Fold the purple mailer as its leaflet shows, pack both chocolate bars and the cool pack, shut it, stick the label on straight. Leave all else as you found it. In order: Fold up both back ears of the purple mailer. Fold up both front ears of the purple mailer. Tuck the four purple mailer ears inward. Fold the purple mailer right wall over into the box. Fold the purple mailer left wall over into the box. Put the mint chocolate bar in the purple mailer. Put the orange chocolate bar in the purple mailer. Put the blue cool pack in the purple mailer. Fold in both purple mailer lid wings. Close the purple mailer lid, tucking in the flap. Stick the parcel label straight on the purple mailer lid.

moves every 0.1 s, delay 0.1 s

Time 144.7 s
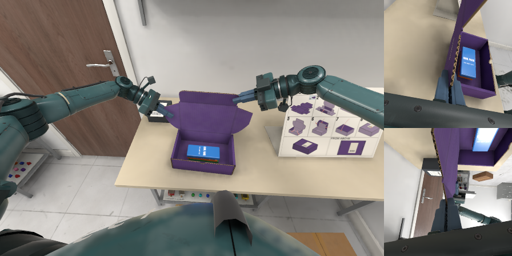C546 R541580363418550529488535407002e617548281 L486606373582557491491496400002e410556312 E511546

R500505495530501496500
R500506495530501496500
R500507496530501496500
R501507496530501496500
R501508497530501495500
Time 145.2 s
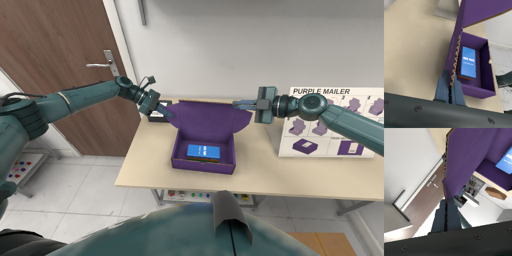C546 R541583360421533552492579439002e624558269 L487606373582557491491496400002e410556312 E511546

R500508498530501495500
R500508498530501496500
R500508499530501496500e478551479
R500509500530501496500e470552480
R500509501530502496500
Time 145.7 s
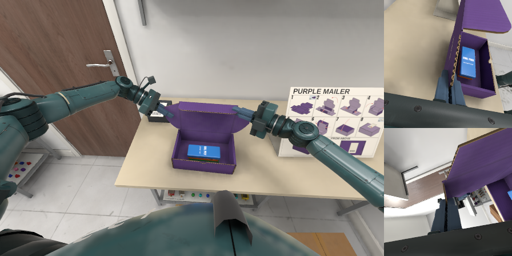C546 R541587358422507562498599487002e619581258 L487606373582557491491496400002e410556312 E511546

R500508501526502496500
R500501501505502499500
R499494501481502502500
R499490501469501504500
R500490502468500505500
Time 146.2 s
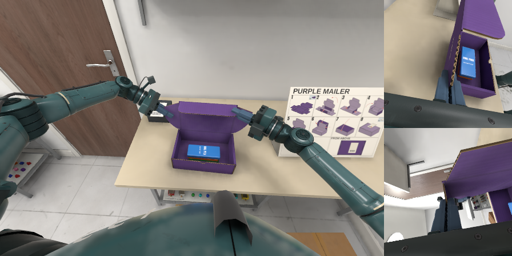C546 R541587359422504563500600494002e612590255 L486606373582557490491496400002e410556312 E511546

R500490502468500505500e526439525
R500491502469500505500
R500494501480500503500
hold
hold
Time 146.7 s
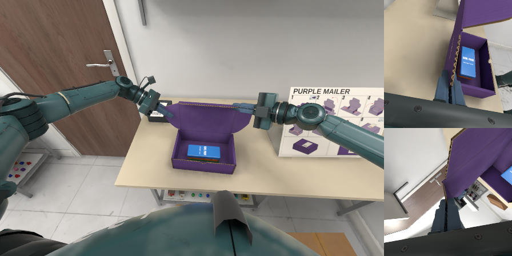C546 R541584360422528556494586449002e625562266 L487606373582557490491496400002e410556312 E511546

hold
R500499500500500501524
hold
hold
hold
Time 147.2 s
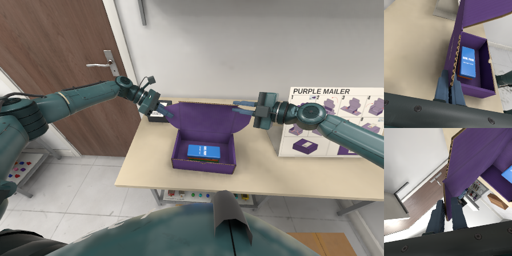C546 R541584360422528556494586449018e625562266 L487606373582557490491496400002e410556312 E511546

hold
hold
R502500499500500500507
R513495491499500500500
R525491483499499500507
R529492482503496496500
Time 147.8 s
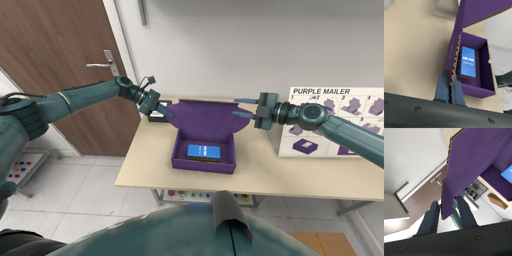C546 R543583358422528556494586449033e626562264 L487606373582557490491495401002e410556312 E511546

R526497486509492491500
R520502492516486485500
R518507496521482481500
R517510499524481479500e497504504
R516511499525480479500e497502505 Le501496501
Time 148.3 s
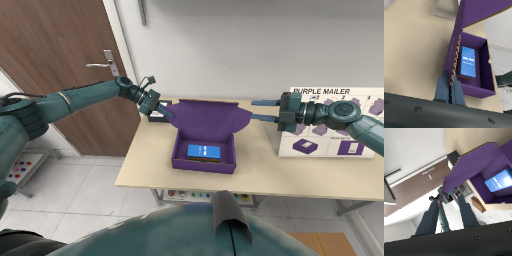C546 R556582352418533547519593468036e629563257 L487606373582557490491496400002e410556312 E511546

R515510499526479480500e495504507
R516510499525479482503e495504507
R516510499526478483500
R515509500526477484500
R513511502526477484500
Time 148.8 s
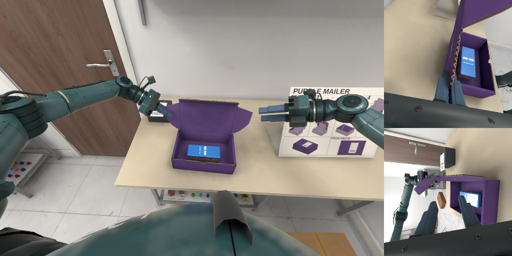C546 R564587352416542533551583524039e627565260 L487606373582557490491495401002e410555312 E511546

R510510507526477485500
R505510511526475488500
R502509515526474490500
R501510516526474490500
R501509516526474491500
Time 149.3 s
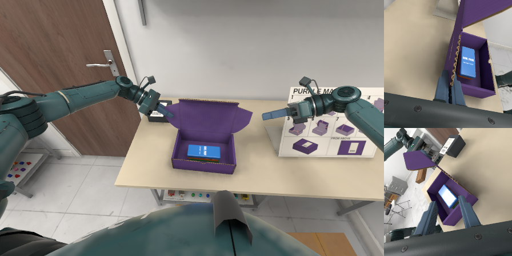C546 R569593356415550517543547577039e619566271 L487606373582557490491496401002e410555312 E511546

R501510516526474491500
R501510516525476492500
R501506510516484494500
hold
hold
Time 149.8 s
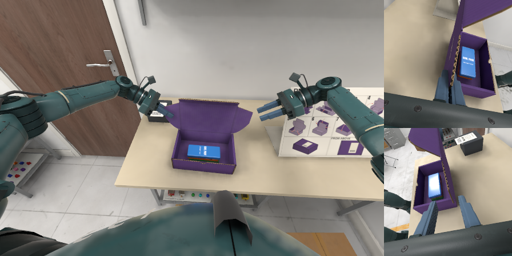C546 R569597363417556505510507599039e605562287 L487606373582557490491495401002e410555312 E511546

hold
R500501500
hold
R495504501
R487509503e496502501
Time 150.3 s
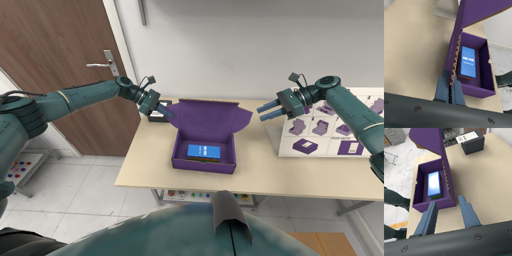C546 R569597363418557504508505600039e605562287 L487606373582557490491496400002e410555312 E511546

R480514504500500500497
R479514503
R479515503
R479515503
R483512503
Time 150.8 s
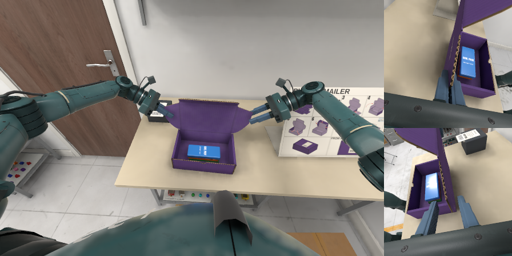C546 R560603365418557504508505600036e601565288 L487606373582557490491496400002e410555312 E511546

hold
hold
hold
R500500500500500500464
hold
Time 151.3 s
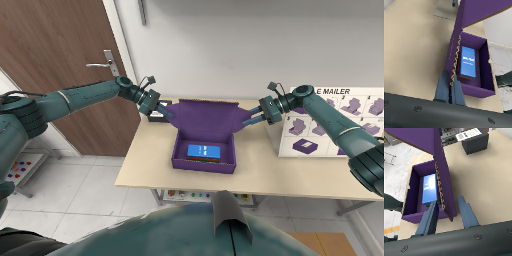C546 R556606365418557504508505600036e599566289 L487606373582557490491496400002e410555312 E511546

hold
hold
hold
hold
hold
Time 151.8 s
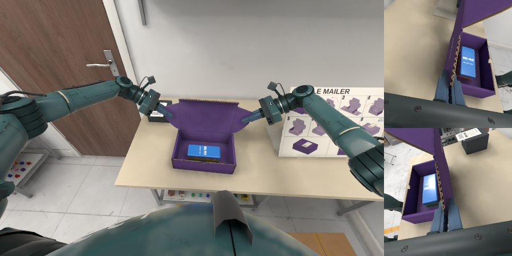C546 R556606365418557504508505600003e599566289 L487606373582557490491495400002e410555312 E511546

hold
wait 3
Le501510498
Le501517496
Le502519495
Le503519495
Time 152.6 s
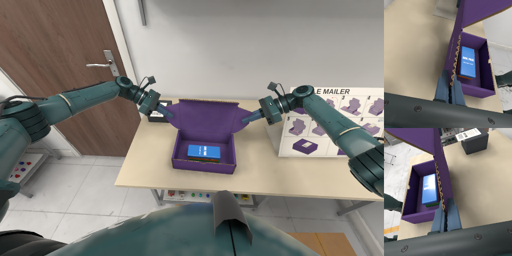C546 R556607365418557504508505600002e599566289 L487606373582557490491495401002e410558311 E511546

Le504519495
Le505519496
Le506518496
L501501500500500500500e508518496
Le509518496
